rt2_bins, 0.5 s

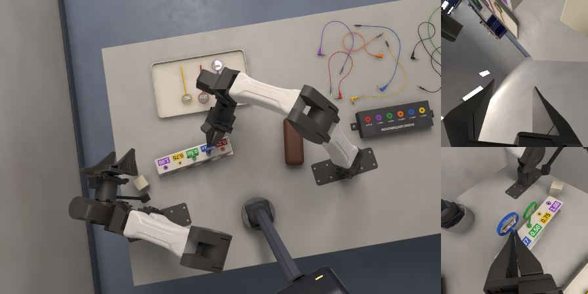R 218 88 100, -60 48 -63, 62 78 1, 4. L 273 326 115, 93 -33 -14, 19 80 -57, 75. Camera 65 97 1315, 12 -3 -99, -29 -96 0

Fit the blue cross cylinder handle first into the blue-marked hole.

0 128 128 114 127 129 128 255 128 128 128 128 128 128 0
